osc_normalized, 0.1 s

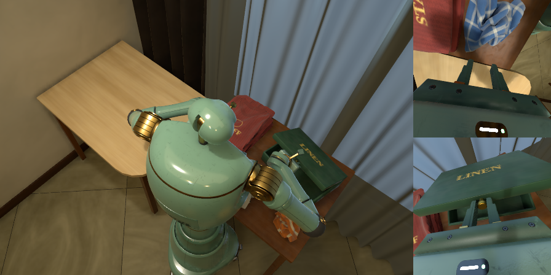R 379 -309 223, 63 -32 -71, -46 -89 0, 21. L 329 200 176, -1 0 -100, -99 15 1, 39. Base. Camera -495 -286 1615, 48 25 -84, 49 -87 2

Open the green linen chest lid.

[0.030, -0.019, 0.043, -0.006, -0.019, 0.000, 0.66, 0.000, 0.000, 0.000, 0.000, 0.000, 0.000, 0.29, 0.000, 0.000, 0.000]
